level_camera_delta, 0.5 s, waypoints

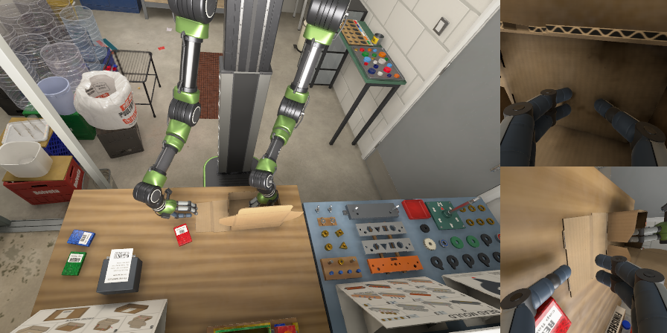R -134 1008 418, 81 58 9, 57 -81 13, 30, tips 0 -25 146, 12 23 146, -12 23 147. L 164 1028 452, -20 97 -16, 97 22 11, 28, tips 0 22 145, 12 -23 147, -12 -23 147. Base. Camera 1853, 10 82 56, 99 -12 0

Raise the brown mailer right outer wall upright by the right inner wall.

R515516504500501497500t500500500i500500500m500500500 L498513501500500502514t500514504i500500499m500500500 B500500500
